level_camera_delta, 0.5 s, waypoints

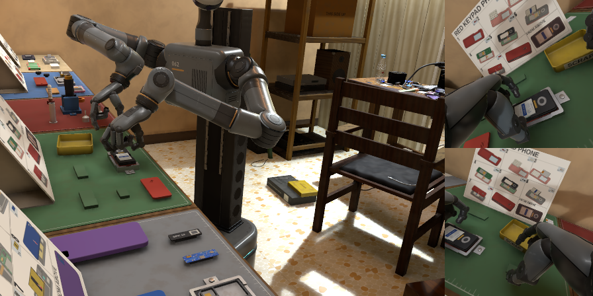R -340 387 1222, 18 94 -28, -89 4 -46, 38, tips 17 9 123, 27 83 125, 6 44 75, -13 40 67. L -251 410 1051, -1 100 -1, 79 2 61, 25, tips 17 -17 109, 26 -73 109, 6 -43 75, -13 -41 67. Base. Camera 450, 2 34 94, 100 -6 0

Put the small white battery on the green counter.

R500500500t500499500i500500500m500500500r500500500 L501504499501500500495t500497499i500501500m500500500r500501500 B500500500
